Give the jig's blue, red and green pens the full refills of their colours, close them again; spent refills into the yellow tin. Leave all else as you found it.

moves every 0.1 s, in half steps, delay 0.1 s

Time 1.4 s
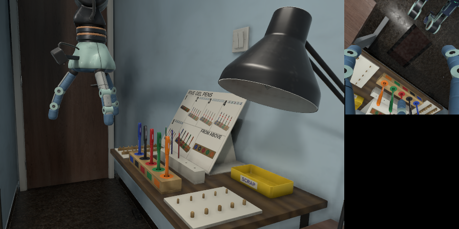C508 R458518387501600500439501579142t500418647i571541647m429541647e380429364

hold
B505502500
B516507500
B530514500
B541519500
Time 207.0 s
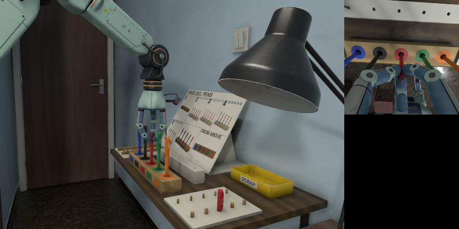C508 R486545452500600500498500400008t500489647i511504647m489507646e423444407

Rt500497500i502502500
Rt500498500i502502500
hold
Rt500499500
Rm499500500
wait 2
R500468500t500495500i504503500m495503500
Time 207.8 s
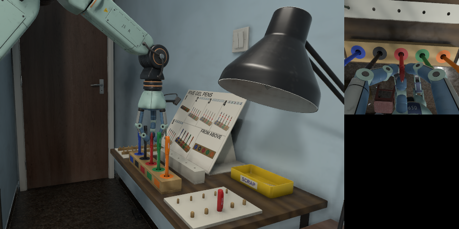C508 R486545452500600500498500400015t500484646i514507647m487508646e423444407

R504438495500498500500
R519436474500492500500
R537450450500486500500t500498500
R556472427500484500500
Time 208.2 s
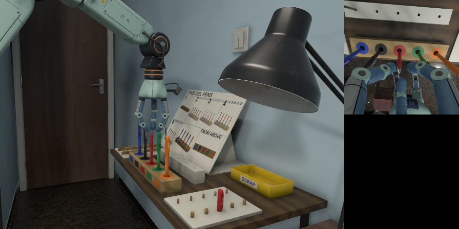C508 R488535450500600500501500400024t500480646i517510647m482510646e421442405

R568492410500486500500
R574500404500486500500
R574500404500486500500
R570502404498486501500
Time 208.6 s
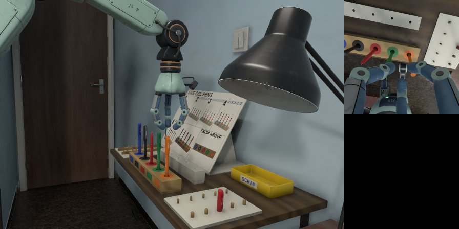C508 R502531431500600501513501401026t500479646i518510647m482510646e425443400

R571502403499484498500
R572502405499484498500
R571506406499486498500
R568524410499484498500
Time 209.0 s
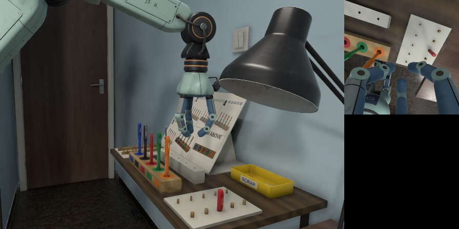C508 R517531410499600501524501403026t500479646i518510647m482510646e435447395

R561546417499482498500
R542576443499482498500
R523594469499484498500
R509584487499486498500
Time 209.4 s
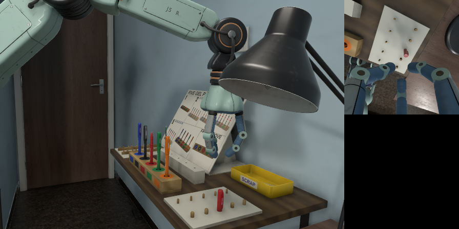C508 R530541392499600501536501407026t500479646i518510647m482511646e447456389

R501560497499492498500
R498530501
hold
hold
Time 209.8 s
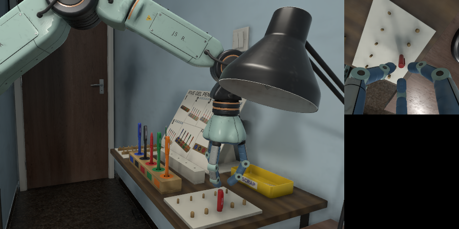C508 R531555391500600500543500410026t500479646i518510647m482511646e451460389

R500500500
hold
hold
R500502500
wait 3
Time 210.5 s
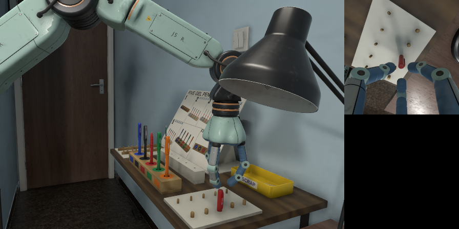C508 R531555391500600500542500409026t500479646i518510647m482511646e451460389

R500520500
R498540501
R498542501
R500534500500498500500
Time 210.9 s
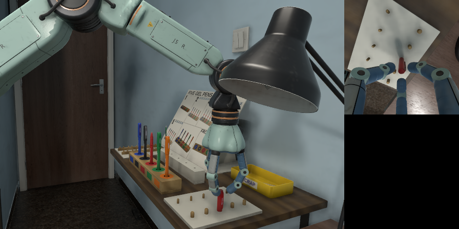C508 R531560391500600500542500409026t500479646i518510647m482511646e452462389

R500520500
hold
hold
Rt500505500i495497500m504498500
hold
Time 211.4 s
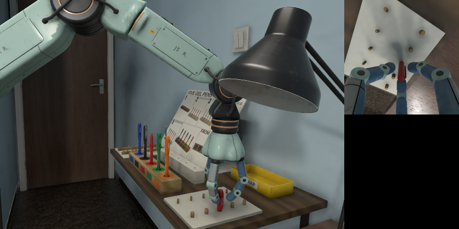C508 R531564391500600500543500410026t500479646i518510647m482511646e454464389

Rt500505500m504498500
Rt500505500i495497500m504498500
Rt500505500i495497500m504498500
Rt500505500i495497500m504498500
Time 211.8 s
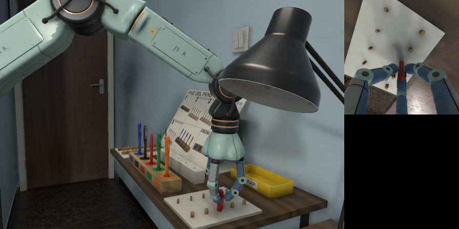C508 R531564391500600500543500410015t500485646i513507647m486508646e454463389

Rt500505500i495497500m504497500
Rt500502499i496498498m503498499
Rt500506496i491495494m508495495
Rt500510494i486492490m513493491
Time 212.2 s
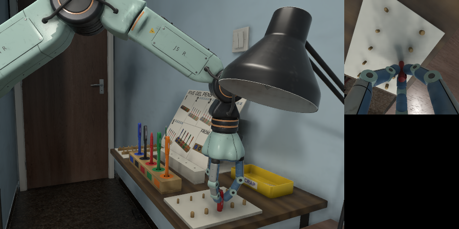C508 R531564391500600500543500410008t500488647i510506647m488507647e454463389

Rm514493491
hold
Rt500510495m512493493
hold
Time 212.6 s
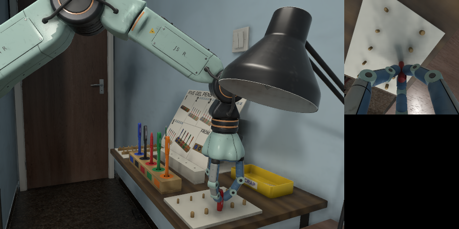C508 R531564391500600500543500410007t500489646i509505646m489506646e454463389

hold
R500468500
R500432500
R500402500
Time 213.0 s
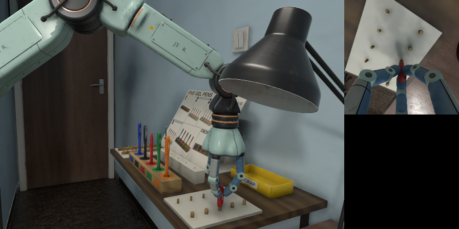C508 R531559391500600500543500410007t500489646i509505646m489506646e453462389

R501388502
R491386513
R479392530
R458418557
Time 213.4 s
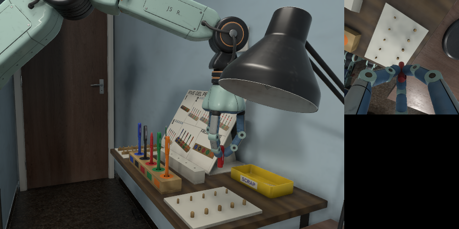C508 R529535393500600500543500410007t500489646i509505646m489506646e446455389

R441450580
R431476593
R427492598
R427500598
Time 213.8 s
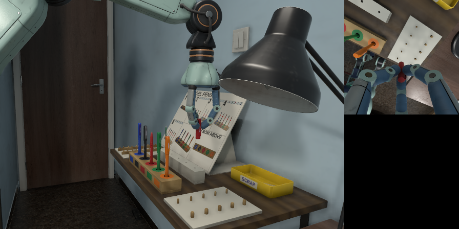C508 R516525411500600500543499410007t500489646i509505646m489506646e435447394

R427500598
R427500598
R428500595
R429500594
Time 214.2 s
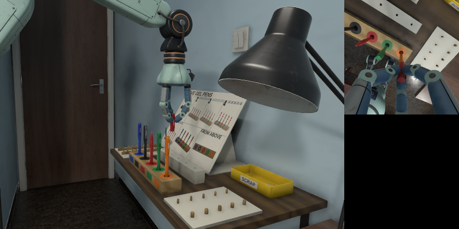C508 R498525435500600500543499410007t500489646i509505646m489506646e422441400

R433500589501498502500i487492492m513494493
R448498571
R464500548
R482500523
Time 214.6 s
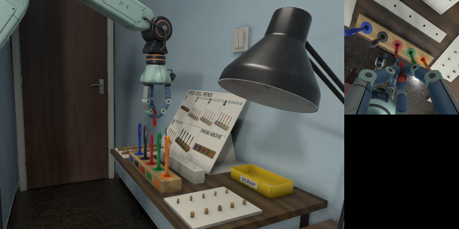C508 R487525451500600500544500410007t500489646i509505646m489506646e418440404

R494500506
hold
hold
R502526499t500511494i486491491m514493492
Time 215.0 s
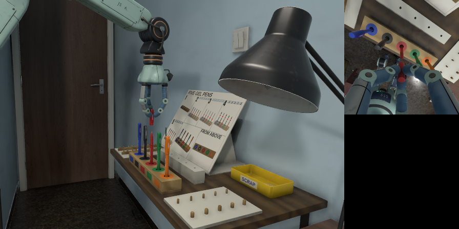C508 R486525452500600500544500410007t500489646i509505646m489506646e418440404

R502550499t500512493i485491490
R502558499m515493491
R499556498
R499542498
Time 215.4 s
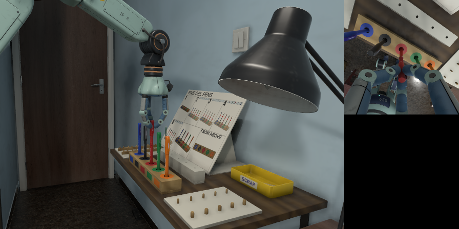C508 R486535452500600500544500410006t500490645i509505646m489507646e420442405

R499530498
R499520498
R500516500t500509496i488492493m511493494
R500512500t500503499i496497498m504498498
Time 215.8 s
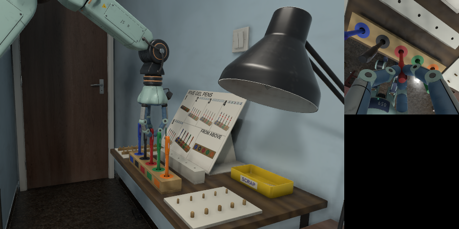C508 R486541452500600500544500410006t500489645i510505646m490507646e422443406

Rt500499500i501501500m499501500
Rt500497500i503502500m497502500
Rt500495500i504503500m495503500
Rt500492500i508505500m493504501
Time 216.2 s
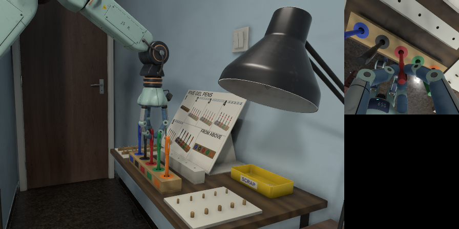C508 R486542452500600500544500410012t500487646i512506646m488508646e422443407

Ri506504500m495502501
hold
hold
hold
R500468500t500500501
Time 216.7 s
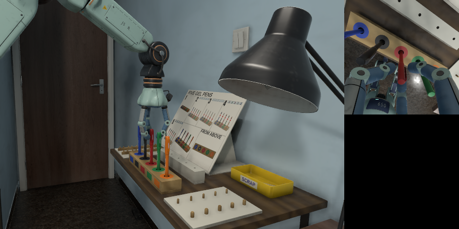C508 R486542452500600500544500410025t500479646i518510646m482510646e422443407

R504440495
R515446472
R529466449500502500500
R531484445
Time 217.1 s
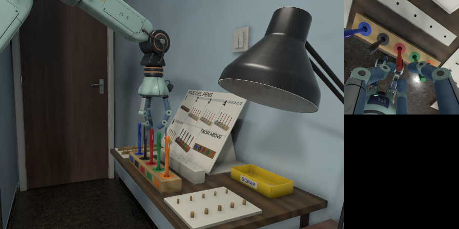C508 R488532447500600500544500410025t500479647i518511646m482510647e420441403

R527494452
R513500473
R505500490
hold
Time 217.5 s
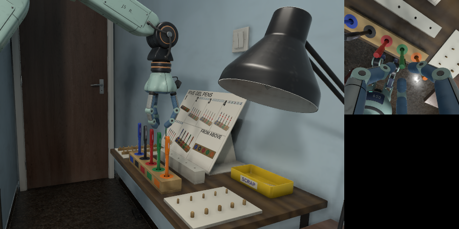C508 R493531439500600501543501410025t500479647i518511646m482510647e421441401

hold
R498522501
R498542501
R500546500
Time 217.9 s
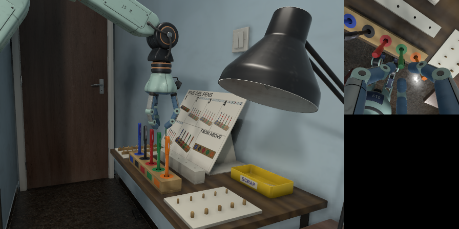C508 R493533439500600500543500410025t500479647i518511646m482510647e421441401

R500538500
R500520500
R500506500
hold
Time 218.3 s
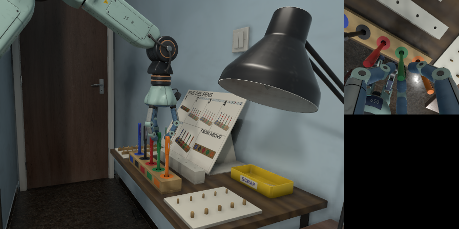C508 R493541439500600500543500410025t500479647i518511646m482510647e424443403

Rt500506500i496498500m504498500
hold
Rt500506500i496498500m504497500
Rt500506500i496497500m504497500
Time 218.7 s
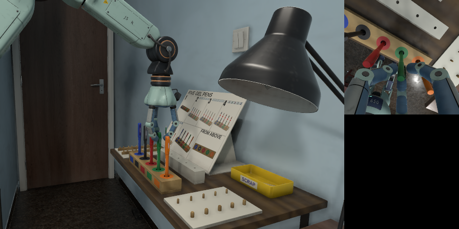C508 R493541439500600500543500410018t500485647i515509647m485509647e423442403

Rt500506500i496497500m504497500
Rt500501499i496497500m505498500
Ri495498500m501500500
Rt500499499i497499500
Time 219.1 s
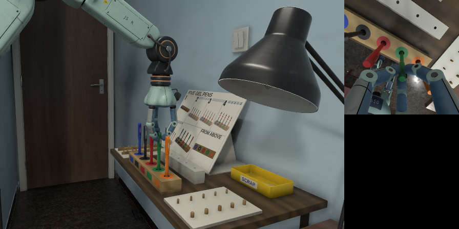C508 R493541439500600500543500410010t500488647i512506647m488507647e423442403

Rt500508497i494497496m507495496
Rt500512495i489494492m513492492
Rt500512495i488493492m514492492
R500498500
R500494500500502500500
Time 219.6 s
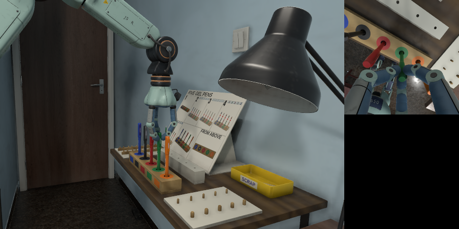C508 R493541439500600500543500410007t500490646i510506646m489506647e423442403

R500492500500514500500
R500492500500526500500t500511495i487493493m514492492
R500490500500530500500t500513493i486492491m516491490
R500488500500530500500t500514493i483492490m517489489
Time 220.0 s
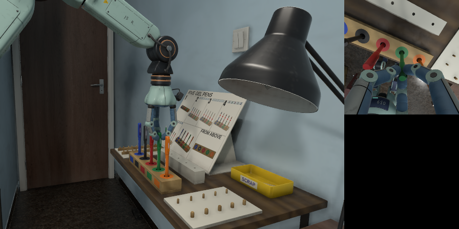C508 R493540439499600500531500405007t500490647i511505646m490507647e423442403

R499492498500518500500t500512494i485493491m515490491
R500500500t500510495i487494493m512491493
hold
Rm513491492
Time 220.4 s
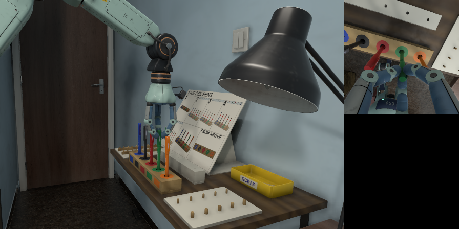C508 R493539439500600500520500402007t500490646i510506646m490507647e423442402

R500494500i489494494m512492493
R500468500t500509495i490495494m511493493
R503442498t500508496
R509436487i490496495m511493494
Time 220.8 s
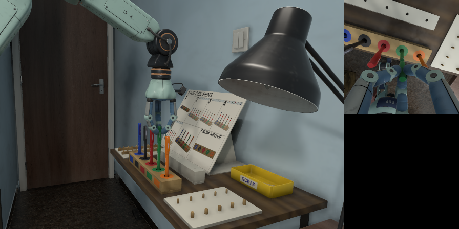C508 R493534439500600500521500402007t500490646i510506646m490507647e422441402

R522446474500496500500m510493494
R543468449500494500500i491496495
R562492426500492500500t500507496
R570502413500492500500
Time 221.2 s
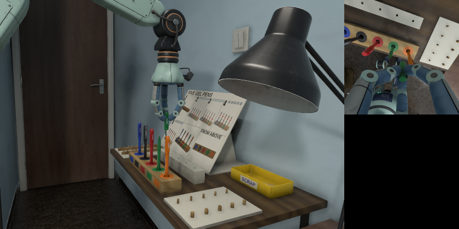C508 R501525428500600501525501403007t500490646i510507646m489507647e423441398

R574502408498492501500m510494494
R576500407497492499500t500508496
R574502408499492498500t500509496i490495495m512493494
R574512408499490498500t500510495i489494494m513492493
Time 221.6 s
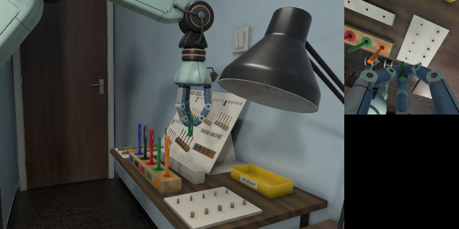C508 R518525408499600500531501405007t500490646i510507646m490507647e434447394

R569526414499490498500i488494494m513492492
R556556431499490498500
R539586449499490498500
R520604476499490498500
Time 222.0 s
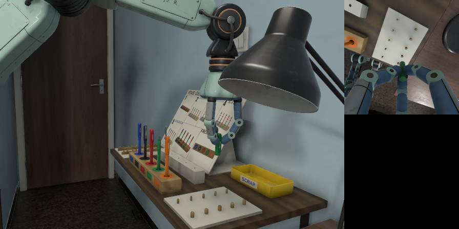C508 R529534393499600500537500407007t500491646i510507646m490507647e444453389

R506608491499492498500
R500586500499494498500
R497558502500496500500
R498530501
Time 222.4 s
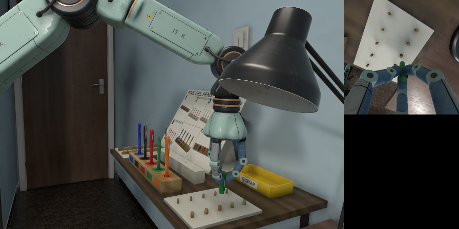C508 R531554391499600500542500409007t500491646i510507646m490507647e451460389

Rt501507497i491496496m509495495
hold
hold
R498502501t501507496
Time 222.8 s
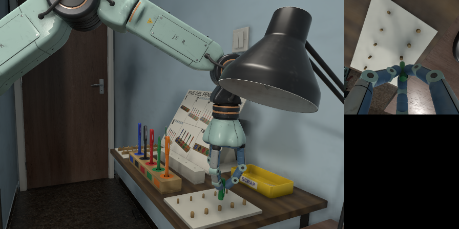C508 R531556391499600500543500410007t500491646i511507647m490508647e452461389

R498506501
R499510503
R499512503
R498510501
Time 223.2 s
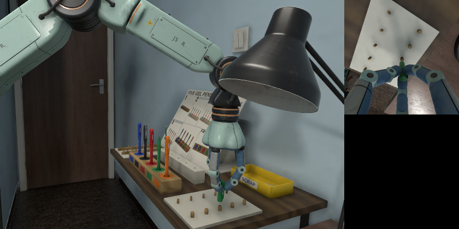C508 R531558391499600500543500410007t500491646i511507647m490508647e452462389

R498510501
R500512500
R500512500
R500510500
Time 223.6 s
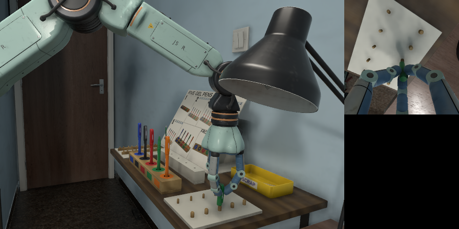C508 R531560391499600500543500410007t500491646i511507647m490508647e452462389

R500510500
R500512500
R498512501
R500510500
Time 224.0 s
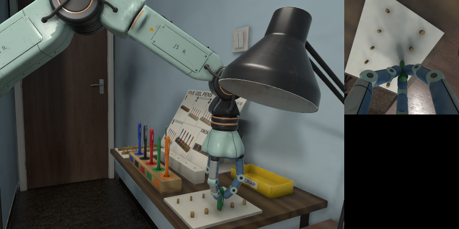C508 R531563391499600500543500410007t500491646i511507647m490508647e453463389

R500506500
R500504500t500503499i495497498m505497498
Rt500500501i499500500m500500501
Rt500498500i502501500m498501500
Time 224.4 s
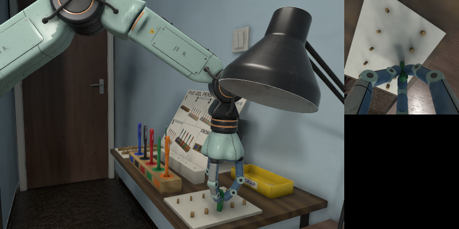C508 R530564391500600500543500410008t500490646i511507647m489508647e453463389

R500500500t500496500i504502500m497502500
Rt500490499i508504499m492504499
Rt500490500
Rt500494500i504502500m496501500
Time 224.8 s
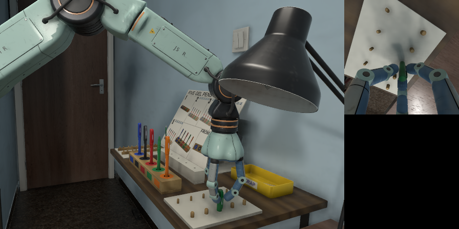C508 R530564391499600500543500410020t500483646i516510646m485510647e453463389

Ri501500500
Rm500499500
R500484500500502500500t500505500i496497500m504497500
R500450500500504500500
R501414502500512500500
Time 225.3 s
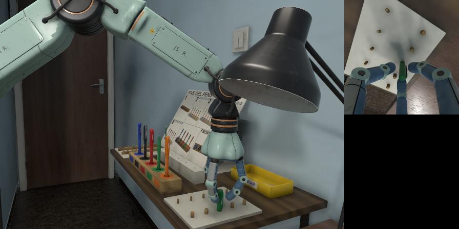C508 R530563391499600500542500409024t500480647i518510646m482510647e453463389

R498390504500524500500t500503499i496497498m505497498
R484388520500534500500t500501500i499499500m501499500
R462404548500540500500
R441434575499540503500t500499501
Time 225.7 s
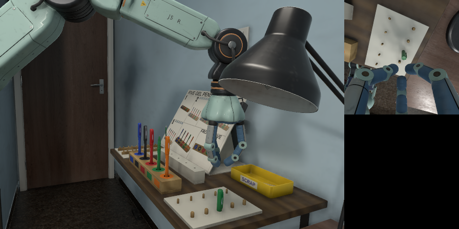C508 R529541393500600500526500403014t500485646i513507646m487507646e446455389

R428468593499536503500t500499500
R421496600498532501500
R418504602500532500500
R418504599501532502500
